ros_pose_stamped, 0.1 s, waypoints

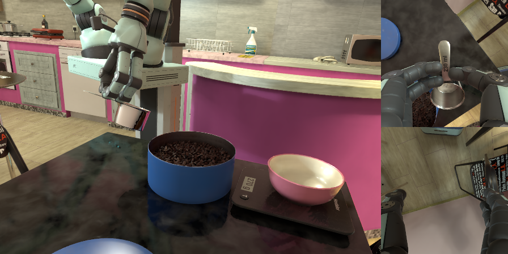R 659 62 977, 0 0 -100, 0 100 0, 152, tips 0 -92 177, 15 90 178, -15 90 178. L 447 546 926, 37 -1 -93, -19 -98 -7, 9, tips 0 18 159, 15 -13 160, -15 -13 160. Camera 760 1061 1074, -71 -62 -33, -67 74 6
right_pose: {position: {x: 0.6588, y: 0.0620, z: 0.9771}, orientation: {x: 0.000, y: 1.000, z: 0.000, w: 0.000}}
right_gripper: {position: 0.1523}
right_thumb: {thumb_x: 0.0000, thumb_y: -0.0917, thumb_z: 0.1767}
right_index: {index_x: 0.0152, index_y: 0.0901, index_z: 0.1782}
right_middle: {middle_x: -0.0152, middle_y: 0.0901, middle_z: 0.1782}
left_pose: {position: {x: 0.4471, y: 0.5462, z: 0.9256}, orientation: {x: -0.977, y: 0.101, z: -0.190, w: 0.016}}
left_gripper: {position: 0.0089}
left_thumb: {thumb_x: 0.0000, thumb_y: 0.0184, thumb_z: 0.1588}
left_index: {index_x: 0.0152, index_y: -0.0130, index_z: 0.1602}
left_middle: {middle_x: -0.0152, middle_y: -0.0129, middle_z: 0.1603}

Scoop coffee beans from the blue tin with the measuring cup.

right_pose: {position: {x: 0.6587, y: 0.0618, z: 0.9774}, orientation: {x: 0.000, y: 1.000, z: 0.000, w: 0.000}}
left_pose: {position: {x: 0.4416, y: 0.5658, z: 0.9377}, orientation: {x: -0.971, y: -0.039, z: -0.232, w: 0.052}}
left_gripper: {position: 0.0000}
left_thumb: {thumb_x: 0.0000, thumb_y: 0.0150, thumb_z: 0.1576}
left_index: {index_x: 0.0152, index_y: -0.0105, index_z: 0.1591}
left_middle: {middle_x: -0.0152, middle_y: -0.0105, middle_z: 0.1591}
